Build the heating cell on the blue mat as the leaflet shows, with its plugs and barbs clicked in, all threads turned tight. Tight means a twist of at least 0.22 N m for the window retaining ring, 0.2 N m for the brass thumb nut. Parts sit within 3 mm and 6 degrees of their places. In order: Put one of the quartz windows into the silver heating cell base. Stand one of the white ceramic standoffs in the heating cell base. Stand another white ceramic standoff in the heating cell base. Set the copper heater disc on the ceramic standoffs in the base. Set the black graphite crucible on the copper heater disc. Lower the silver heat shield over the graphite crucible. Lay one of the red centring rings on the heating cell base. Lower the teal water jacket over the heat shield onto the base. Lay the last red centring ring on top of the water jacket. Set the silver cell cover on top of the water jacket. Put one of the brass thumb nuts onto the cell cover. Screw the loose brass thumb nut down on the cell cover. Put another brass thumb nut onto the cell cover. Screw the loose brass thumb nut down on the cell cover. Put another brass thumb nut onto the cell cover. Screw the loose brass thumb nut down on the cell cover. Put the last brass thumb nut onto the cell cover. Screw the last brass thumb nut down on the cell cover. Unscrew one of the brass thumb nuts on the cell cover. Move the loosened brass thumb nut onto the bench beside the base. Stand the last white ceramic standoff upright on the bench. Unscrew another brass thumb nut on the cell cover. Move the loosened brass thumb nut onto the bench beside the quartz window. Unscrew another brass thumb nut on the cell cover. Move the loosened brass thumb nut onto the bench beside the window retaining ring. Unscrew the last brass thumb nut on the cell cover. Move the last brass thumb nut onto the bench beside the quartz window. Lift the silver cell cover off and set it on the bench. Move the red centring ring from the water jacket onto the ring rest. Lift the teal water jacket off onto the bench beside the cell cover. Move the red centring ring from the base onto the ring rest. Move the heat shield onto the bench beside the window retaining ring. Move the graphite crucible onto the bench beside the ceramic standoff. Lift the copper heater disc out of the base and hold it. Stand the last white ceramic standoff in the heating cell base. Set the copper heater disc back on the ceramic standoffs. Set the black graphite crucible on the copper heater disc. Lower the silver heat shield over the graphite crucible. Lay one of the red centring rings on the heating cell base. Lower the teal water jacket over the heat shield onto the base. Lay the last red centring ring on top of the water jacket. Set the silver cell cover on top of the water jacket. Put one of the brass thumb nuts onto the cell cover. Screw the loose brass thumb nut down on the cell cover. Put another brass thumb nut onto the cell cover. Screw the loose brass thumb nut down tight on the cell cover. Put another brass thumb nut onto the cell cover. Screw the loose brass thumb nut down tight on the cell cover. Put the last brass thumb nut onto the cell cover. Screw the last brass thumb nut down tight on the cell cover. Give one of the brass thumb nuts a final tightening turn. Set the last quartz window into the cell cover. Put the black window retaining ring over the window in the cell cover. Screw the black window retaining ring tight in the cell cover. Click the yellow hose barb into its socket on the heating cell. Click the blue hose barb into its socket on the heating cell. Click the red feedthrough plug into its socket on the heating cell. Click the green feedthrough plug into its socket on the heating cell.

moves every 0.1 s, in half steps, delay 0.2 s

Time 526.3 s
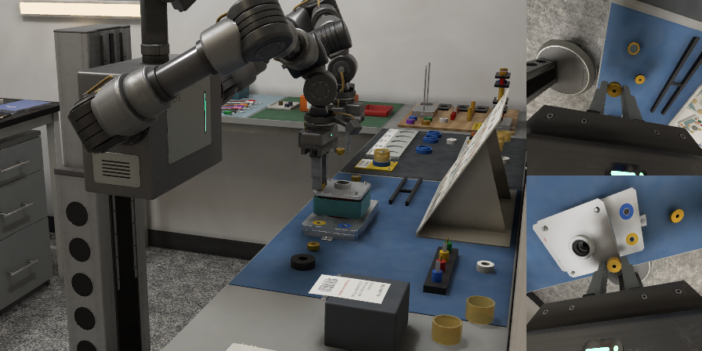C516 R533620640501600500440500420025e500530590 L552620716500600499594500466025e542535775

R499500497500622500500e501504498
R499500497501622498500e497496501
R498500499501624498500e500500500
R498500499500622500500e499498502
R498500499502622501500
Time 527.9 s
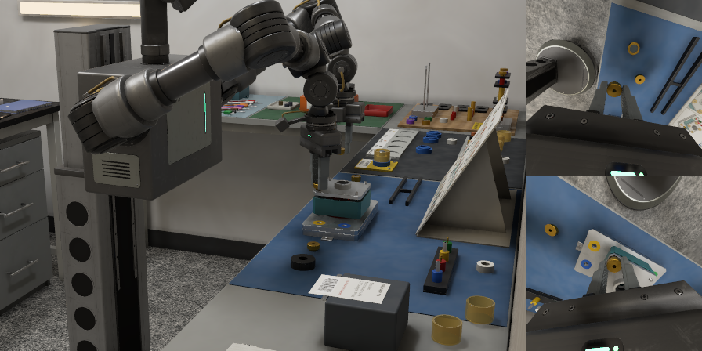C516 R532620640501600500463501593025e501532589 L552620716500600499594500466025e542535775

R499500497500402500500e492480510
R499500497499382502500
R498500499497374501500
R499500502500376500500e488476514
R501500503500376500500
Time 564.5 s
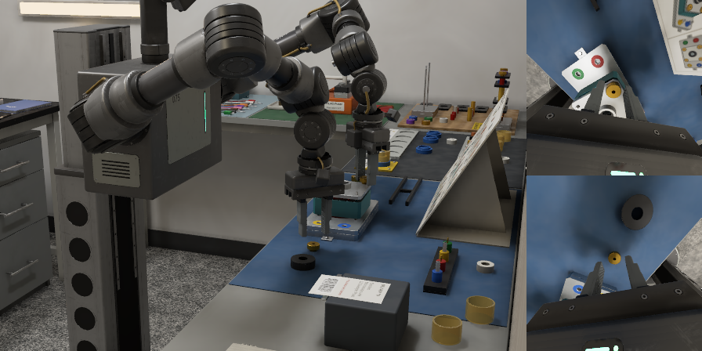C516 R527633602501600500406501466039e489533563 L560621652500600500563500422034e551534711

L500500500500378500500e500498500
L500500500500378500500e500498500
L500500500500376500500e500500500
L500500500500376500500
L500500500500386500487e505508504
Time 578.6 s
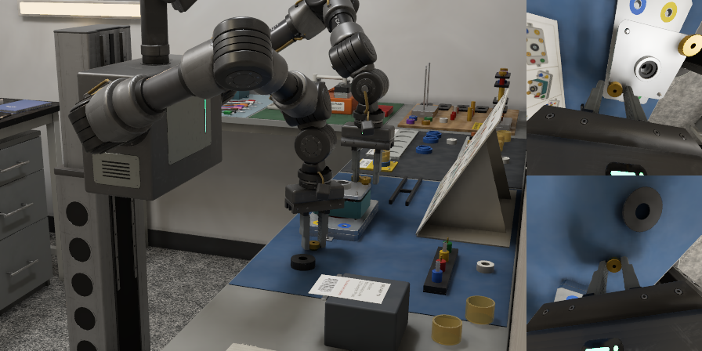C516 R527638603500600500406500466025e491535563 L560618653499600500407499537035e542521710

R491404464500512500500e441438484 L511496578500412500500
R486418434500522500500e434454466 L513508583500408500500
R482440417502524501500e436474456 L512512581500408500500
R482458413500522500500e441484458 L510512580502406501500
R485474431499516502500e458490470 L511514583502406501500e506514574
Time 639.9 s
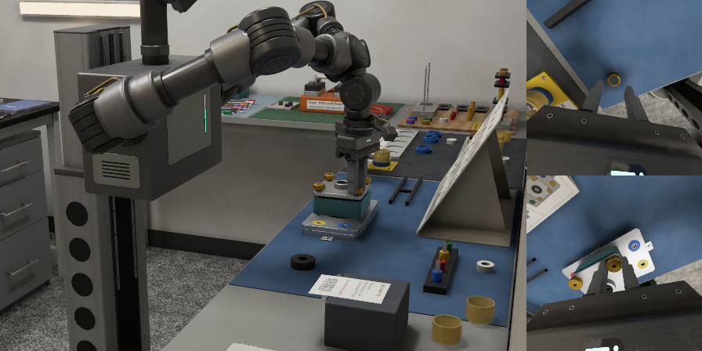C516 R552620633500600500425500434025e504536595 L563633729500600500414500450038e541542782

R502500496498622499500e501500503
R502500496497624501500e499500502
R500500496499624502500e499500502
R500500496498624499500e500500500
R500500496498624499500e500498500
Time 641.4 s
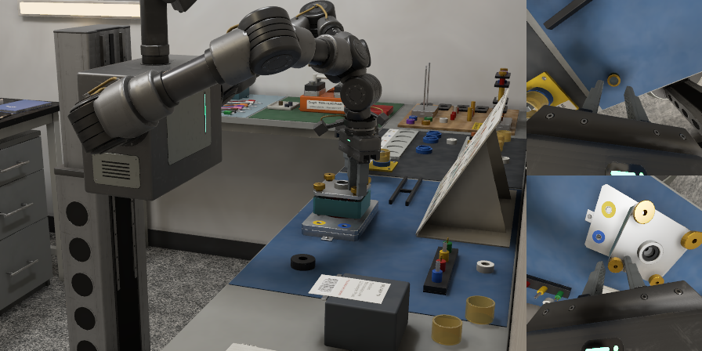C516 R552621632499600500452500587035e504534596 L563633729500600500414500450038e541541781

R500500500500376500500
R500498500502378501500e486470523
R498500499502378501500
R498498499500376500500e493484512
R500500500500378500500e497498501
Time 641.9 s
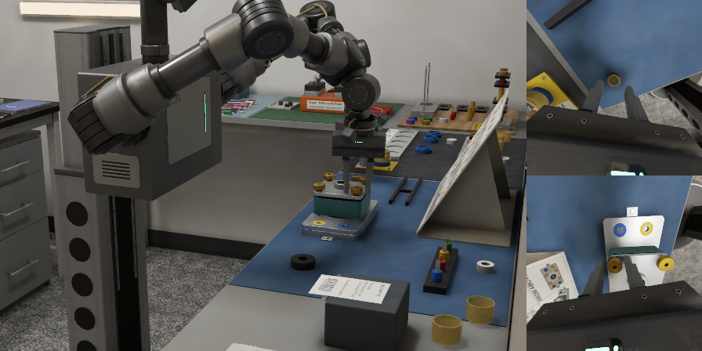C516 R552621632499600500400499494035e500527601 L563633729500600500414500450038e541541781

R500500500500378500500e500502500
R501500498502378501500e501502498
R500500500502376501500e498498499
R500500500500378500500e498498499
R500500500500378500500e499500497
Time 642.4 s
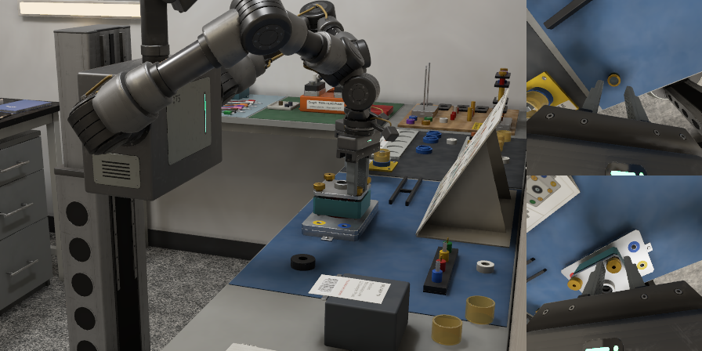C516 R552621632499600500461499408035e500527601 L563633729500600500414500450038e541541782

R500500500500376500500e499500497
R500500500502378501500e497496501
R500500500502376501500e498496499
R498498499500376500500e500500496
R500500500500378500500e499502497
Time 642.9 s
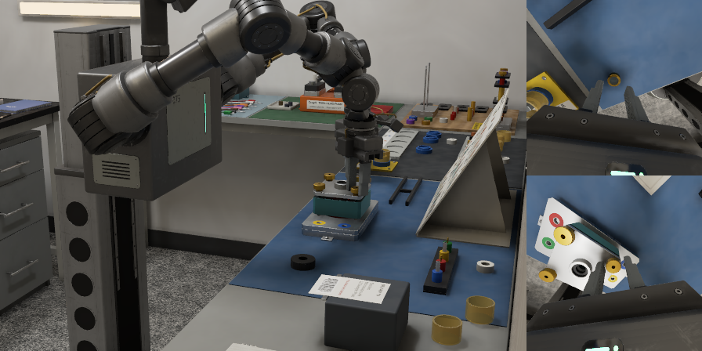C516 R552621632500600500566500425035e500526602 L563633729500600500414500450038e541541782

R500500500502378501500e500500500
R500500500502378501500e500498500
R500498500500380500500e501500498
R500500500500378500500
R500500500500384500487
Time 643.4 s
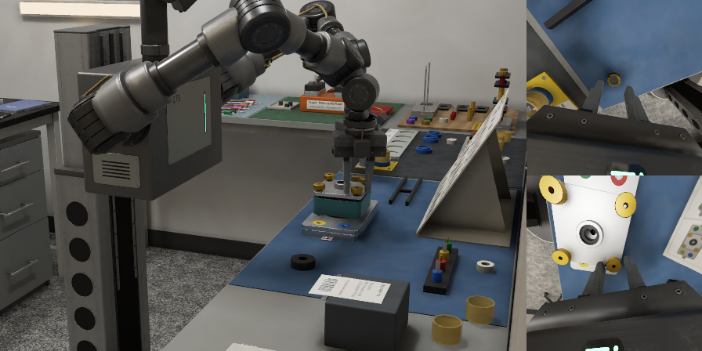C516 R552621632500600500597500526035e500526601 L563633729500600500414500450038e541541782

R498500499500424500500
R498498499500470500500
R500500500502492501500
hold
hold
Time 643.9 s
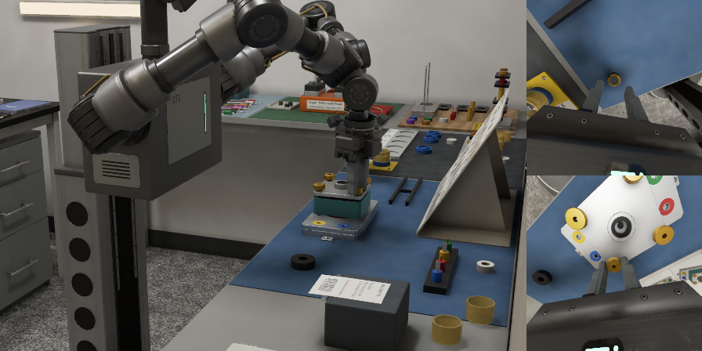C516 R552621633500600500567500575025e499524604 L563633729500600500414500450038e541541782

R498500499500502500495
hold
hold
R498500499498546499490
R498500499498592499500
R500500500500612500500
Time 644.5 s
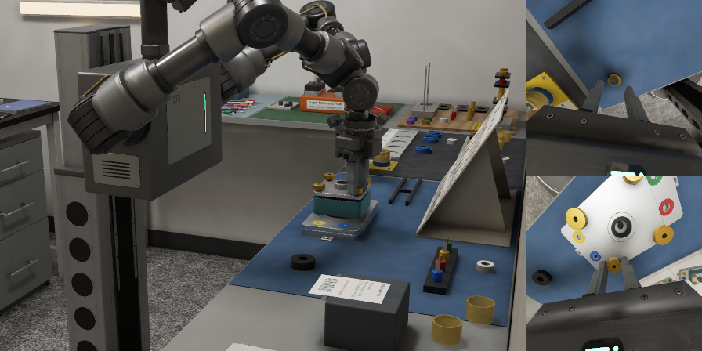C516 R552621633500600500569500572025e499524603 L563633729500600500414500450038e541541782

R500500500500614500500
R500498500500614500500
R500498500500614500500
R500498500500614500500
R501498498500612500500
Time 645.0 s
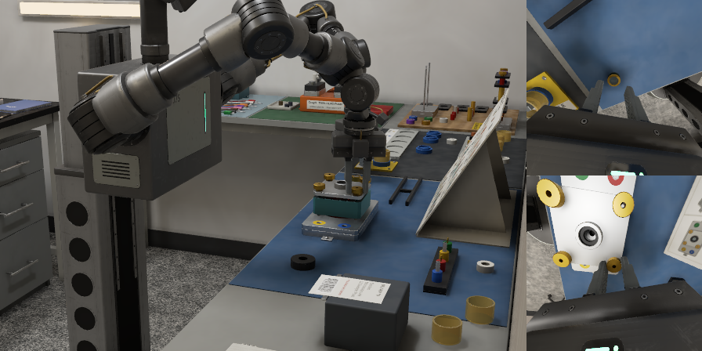C516 R552621632500600500598500479025e502531598 L563633729500600500414500450038e541541782

R501498498500614500500
R501498498500612500500
R501498498498614499500e503508497
R501498498498614499500e498496504
R501498498498614499500e498498504
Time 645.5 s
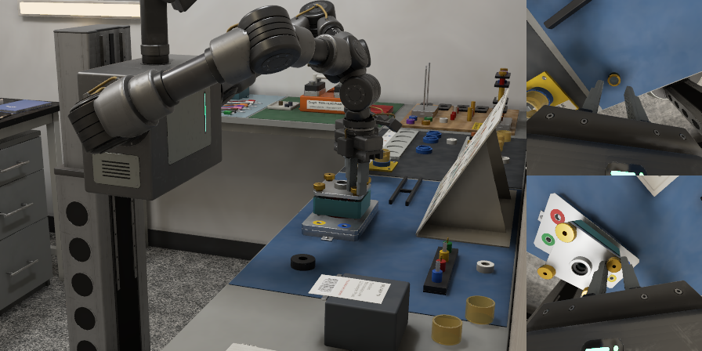C516 R552621633500600500533500406025e505536595 L563633729500600500414500450038e541541782

R501498498498614499500e498498504
R502498496498614499500e500498504
R502498496498608499500e500496506
R502498496498582499500
R502498496497556501500e499494508
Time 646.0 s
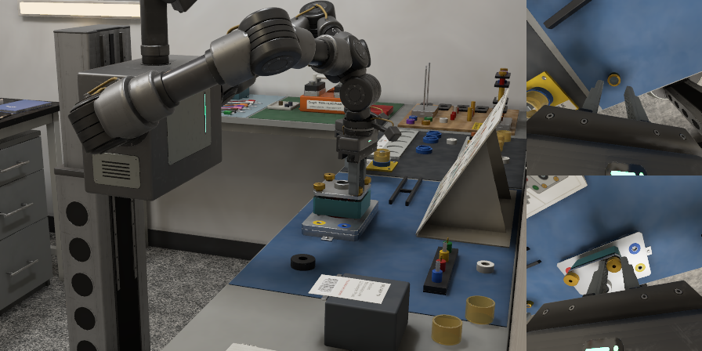C516 R552621633500600500436500423025e504536595 L563633729500600500414500450038e541542782

R502498496497542501500
R502498496498538499500e498494506
R501498498498538499500
R501498498498538499500
R501498498500538500500
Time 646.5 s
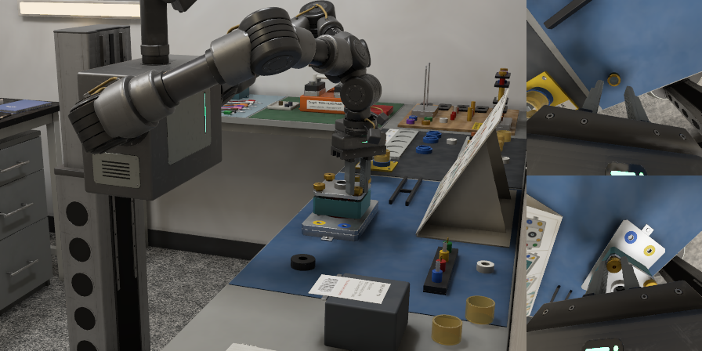C516 R552621633499600500408499462024e504536595 L563633729500600500414500450038e541542782

R501498498500538500500e498492504
R501498498500540500500
R501498498498538499500
R501498498500528500500
R501498498500518500500
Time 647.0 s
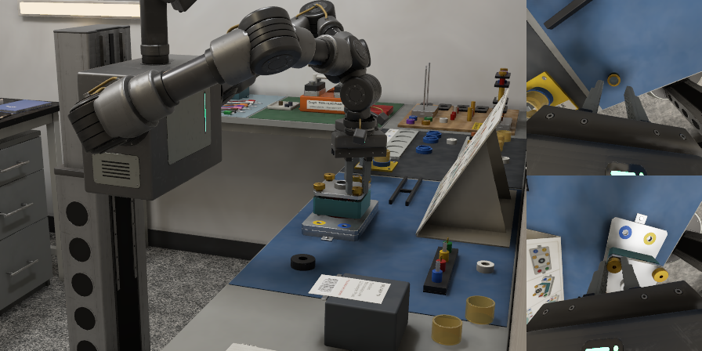C516 R552621633500600500400500496024e505536595 L563633729500600500414500450038e541541782

R501498498500514500500
R501498498500514500500
R500498500500514500500e498494506
R500498500500514500500
R500498500500512500500e497490507
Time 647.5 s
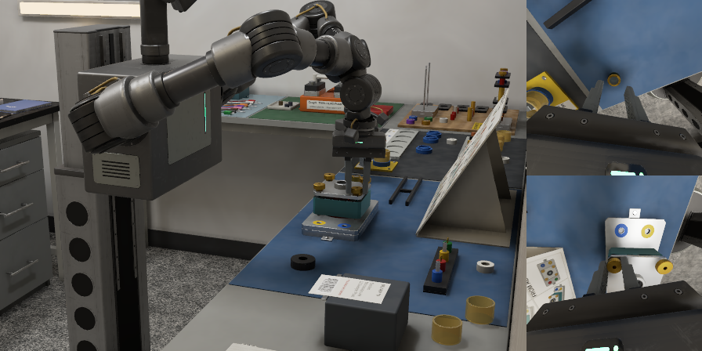C516 R552621632499600500401499512024e505537595 L563633729500600500414500450038e541541782

R500498500500514500500
R501498498498514499500
R501498498500514500500
R500498500500514500500
R500498500500514500500
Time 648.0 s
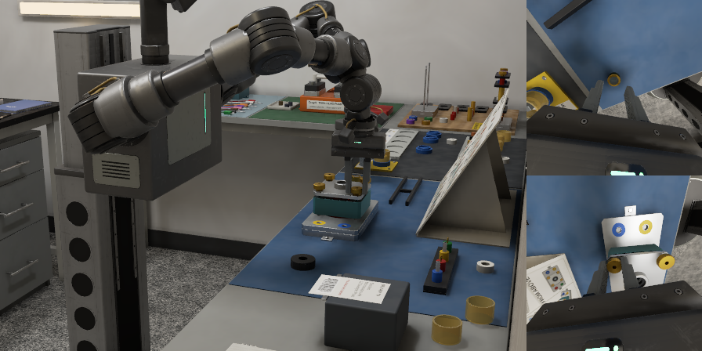C516 R552621632500600500403500523024e504536595 L563633729500600500414500450038e541541782

R500498500500514500500
R500500500500496500500
hold
hold
hold
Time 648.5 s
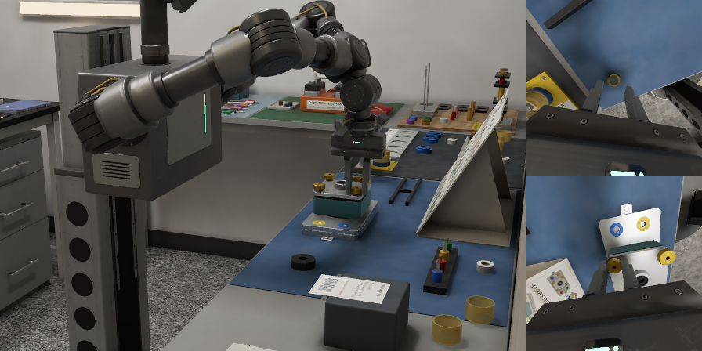C516 R552621632500600500404500529024e505537595 L563633729500600500414500450038e541541782

hold
R500500500500510500500
R500500500500522500500e498498499
R500500500500520500500
hold
hold
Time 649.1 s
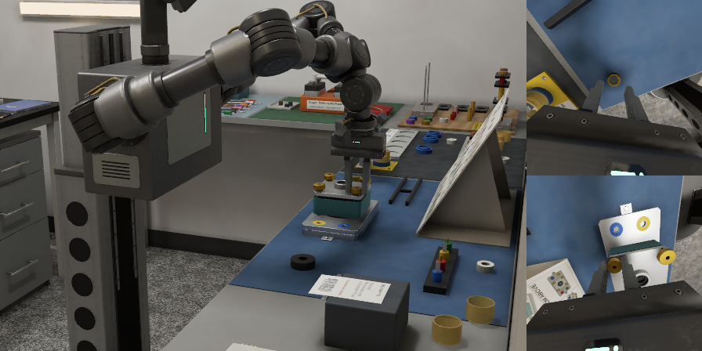C516 R552621632500600500407500536024e505536595 L563633729500600500414500450038e541542782

R500500500500502500511
hold
hold
hold
R498496499 L500496500
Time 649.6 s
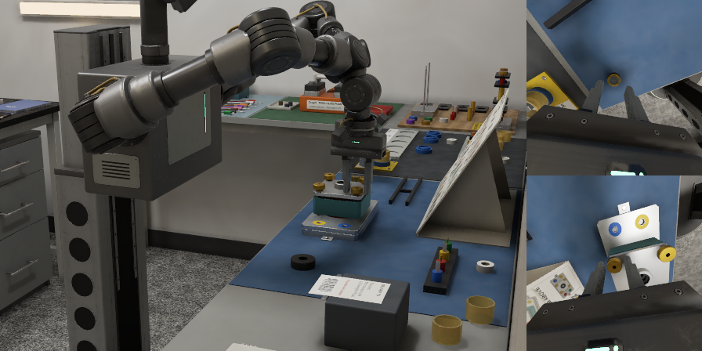C516 R552621633500600500407500538035e505536595 L563633729500600500414500450038e541542782

R496476498500496500500 L500472500
R493456495500488500500 L500448500
R484454491500462500500 L498440499
R473466487500432500500 L498448499
R466482482500416500500e469460476 L500470500
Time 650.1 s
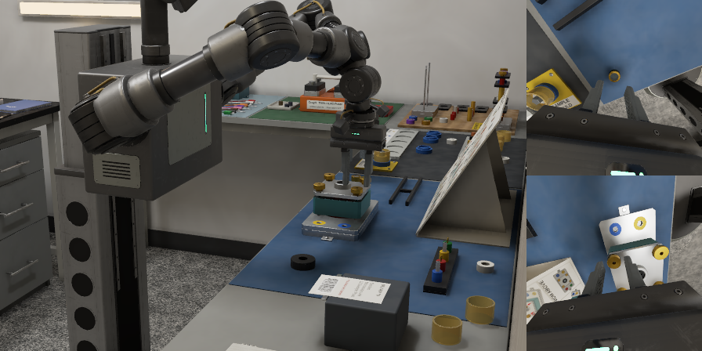C516 R551614632500600500403500526035e502531595 L563625729500600500414500450038e538538782

R463494480500414500500e470464473
R462498487502412501500e473470476 L500500500
R466498493502410501500
R471500501500412500500
R476500505500412500500
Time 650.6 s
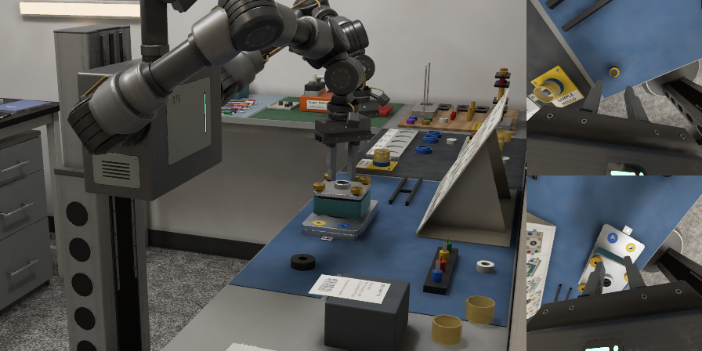C516 R542612628500600500414500449035e495523589 L563621729500600500414500450038e537536782

R478500512500410500500
R479498519500412500500
R481500531500412500500e489478526
R483500536500414500500e491478533
R483500536500418500500e493482532
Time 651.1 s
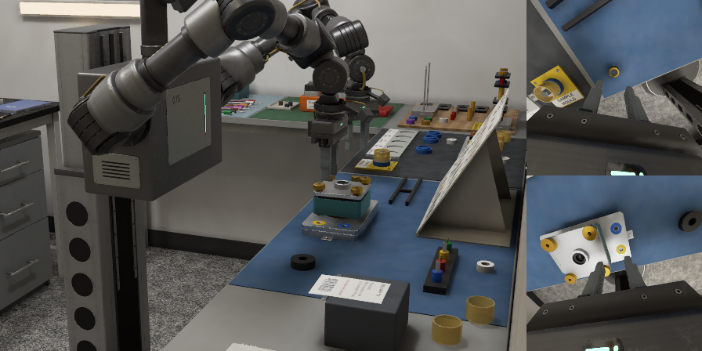C516 R536612632500600500477500403035e492518592 L563621729500600500414500450038e537536782

R486500533502428501500e496488526
R491504522502450501500
R495506513500468500500
R498508506500484500500
R499508502500494500500
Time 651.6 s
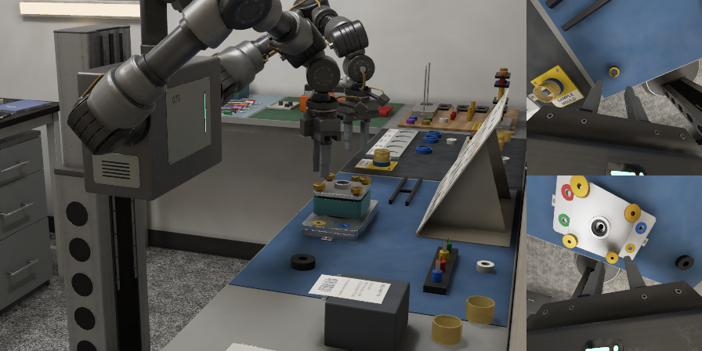C516 R533612639500600500532500405035e491515598 L563621729500600500414500450038e537536782

R498506499
hold
R500500500
hold
R500502500
R500514500
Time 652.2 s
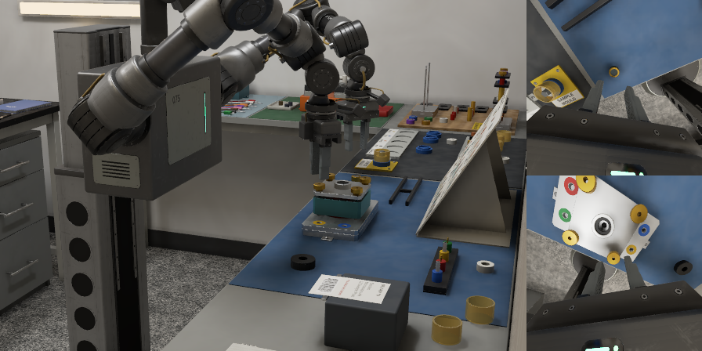C516 R533614640500600500535500406035e491515598 L563621729500600500414500450038e537536782

R499528502
R499530502
R498524499
R498516499
R499510502 L498498499
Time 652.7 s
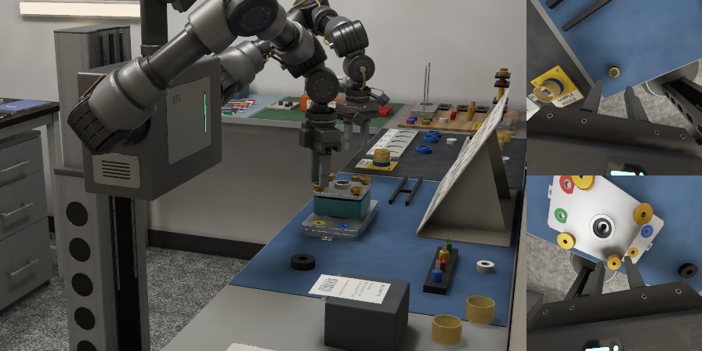C516 R533619640500600500535500406035e494518598 L563621729500600500414500450038e537536782

hold
R500500500
R498498499500500500482
hold
R500500500
